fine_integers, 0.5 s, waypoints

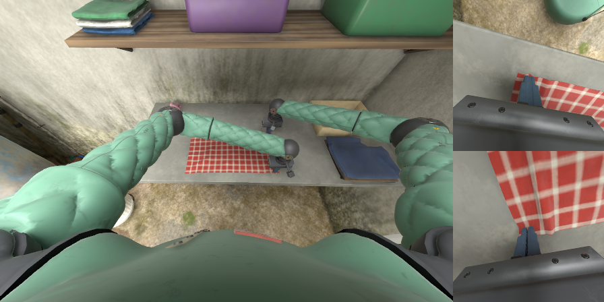R 788 -274 834, 3 0 -100, 0 100 0, 1. L 516 -269 834, 4 -1 -100, 0 100 -1, 0. Base. Head 0 55. Camera 137 -6 1571, 57 0 -82, 0 -100 0
78827,-27418,83392,53,31085,8,144,51582,-26926,83382,44,31047,-99,0,0,0,0,-1,9595

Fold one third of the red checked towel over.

78749,-27302,83300,57,31081,26,564,51599,-26768,83725,44,31060,-87,3000,5,-15,-2,28,9592
